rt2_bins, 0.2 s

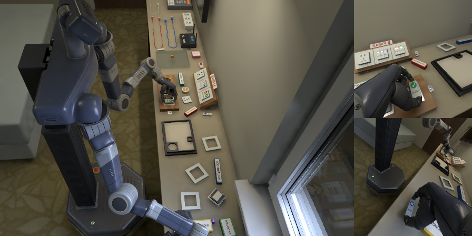R 375 -434 14, -13 -2 -99, -15 99 0, 30, tips 15 14 124, 15 73 125, 6 43 70, -10 40 62, -21 39 57. L 413 289 49, 0 -49 -87, -100 1 0, 29, tips 16 -16 124, 15 -76 125, 6 -45 63, -10 -43 56, -22 -42 51. Base. Camera 257 -897 1327, 11 63 -77, 99 -11 6

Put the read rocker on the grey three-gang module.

0 128 128 128 128 128 128 215 128 128 128 128 128 128 128 128 127 128 128 127 128 128 127 128 128 128 128 128 128 219 128 130 128 128 126 128 128 128 128 128 128 128 128 128 128 128 128 128
